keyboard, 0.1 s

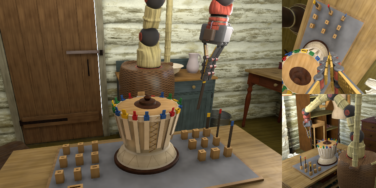R 241 162 703, -10 99 4, 63 10 -77, 2. Base. Camera 551, 0 32 95, 100 0 0

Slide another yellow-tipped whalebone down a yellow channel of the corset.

> a16 r13 s4 i1 q3 j1 x2
